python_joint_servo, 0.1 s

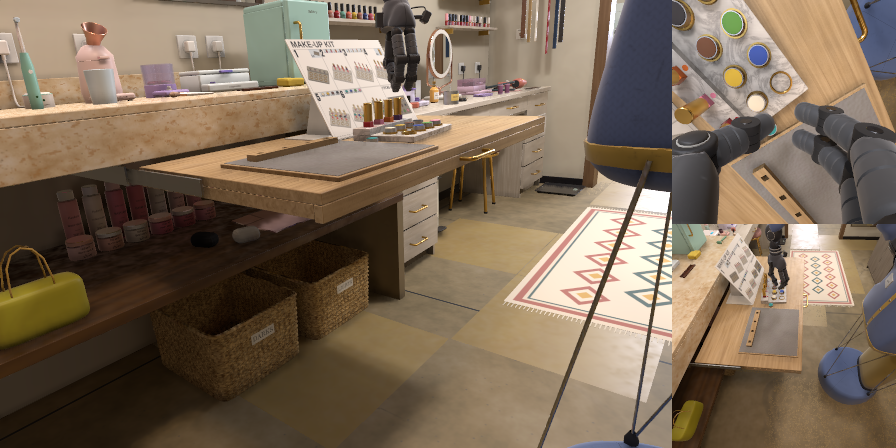R joints 129 30 -126 116 -61 26 22, 678 -134 956, -3 3 -100, -86 51 4, 18, tips 0 -21 176, 15 20 178, -15 20 178. Torso joints 568. Base. Camera -41 779 987, 69 -65 -31, -70 -71 -7
arm.servo_j([2.255, 0.518, -2.202, 2.020, -1.072, 0.451, 0.389])
arm.gripper.move(0.018)
arm.move_thumb(0.000, -0.021, 0.176)
arm.move_index(0.015, 0.020, 0.178)
arm.move_middle(-0.015, 0.020, 0.178)
torso.move(0.568)
base.move(0.000, 0.000, 0.000)

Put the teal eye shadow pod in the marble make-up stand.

arm.servo_j([2.234, 0.450, -2.203, 1.953, -1.065, 0.464, 0.245])
arm.gripper.move(0.033)
arm.move_thumb(0.000, -0.028, 0.176)
arm.move_index(0.015, 0.027, 0.178)
arm.move_middle(-0.015, 0.027, 0.178)
